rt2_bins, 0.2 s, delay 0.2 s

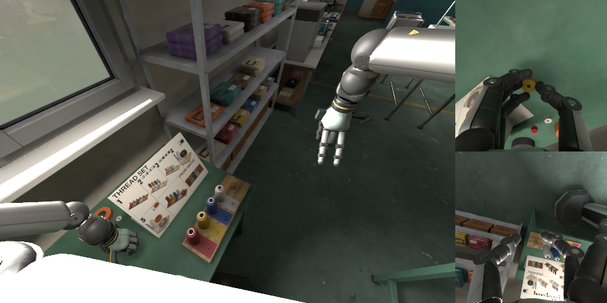R 606 -247 1222, 3 0 -100, -100 0 -3, 34, tips 0 -27 145, 23 103 129, 0 25 147, -23 102 130. L 222 442 874, -1 0 -100, -49 87 1, 19, tips 0 15 144, 23 -7 144, 0 -21 148, -23 -8 144. Base. Camera 131 14 1648, 66 11 -75, 16 -99 0

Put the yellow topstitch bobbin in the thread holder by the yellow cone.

0 128 128 128 128 128 128 187 128 128 128 128 128 128 128 128 128 128 128 128 119 102 132 128 128 128 247 128 130 129 128 127 128 128 127 128 128 127 129 128 128 128
